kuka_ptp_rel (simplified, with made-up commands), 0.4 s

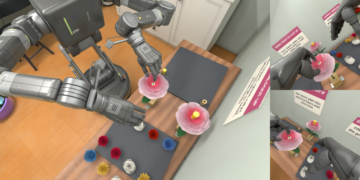R joints -61 145 75 76 116 -51 19, 624 -102 224, -14 31 -94, 91 41 0, 96, tips 15 -12 123, 21 106 124, 4 106 125, -13 107 122, -28 104 102. L joints 87 26 -64 112 29 -93 69, 579 53 220, 40 -5 -92, -92 -1 -40, 18, tips 15 -24 125, 15 -69 126, 6 -43 73, -10 -40 65, -21 -39 59. Torso joints 198. Base. Camera 806 -193 747, -38 26 -89, 64 77 -5

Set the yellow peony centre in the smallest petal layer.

L: PTP_REL {A1 0.49, A2 -0.04, A3 0.45, A4 0.42, A5 0.59, A6 -0.79, A7 -0.10}
L: GRIP(17.4)
